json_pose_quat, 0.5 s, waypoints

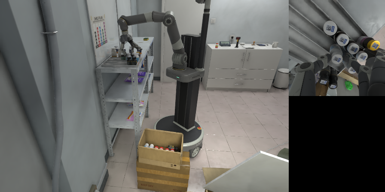R 455 -288 1188, -10 1 -99, -99 12 10, 32, tips 0 -29 176, 30 121 161, 0 27 178, -30 125 157. Base. Camera 1325 1140 1577, -53 -72 -46, -80 60 -3
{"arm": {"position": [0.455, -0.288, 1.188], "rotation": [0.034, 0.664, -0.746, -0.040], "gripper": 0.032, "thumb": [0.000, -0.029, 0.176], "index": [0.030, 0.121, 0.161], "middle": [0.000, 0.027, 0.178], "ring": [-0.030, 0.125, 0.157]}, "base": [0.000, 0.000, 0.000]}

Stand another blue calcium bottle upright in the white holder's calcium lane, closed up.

{"arm": {"position": [0.441, -0.276, 1.190], "rotation": [0.036, 0.690, -0.722, -0.039], "gripper": 0.017, "thumb": [0.000, -0.025, 0.175], "index": [0.030, 0.118, 0.163], "middle": [0.000, 0.021, 0.177], "ring": [-0.030, 0.113, 0.166]}}
